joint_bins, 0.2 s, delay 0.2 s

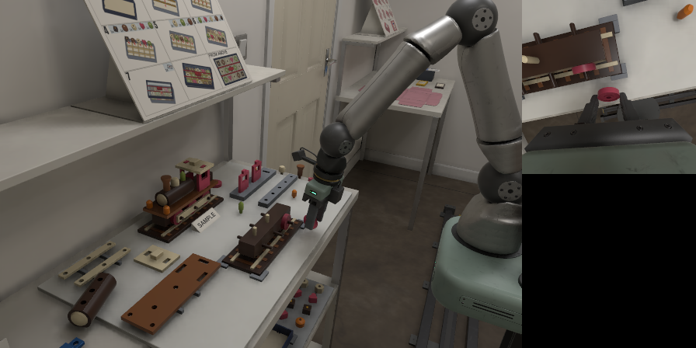R joints -9 20 22 123 -23 34 56, 432 191 55, 15 -2 -99, -13 -99 0, 38. Torso joints 454. Base. Camera 167 1047 591, 40 -81 -43, -89 -46 4

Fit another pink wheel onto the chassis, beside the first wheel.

80 127 96 138 61 117 209 75 128 128 128 128
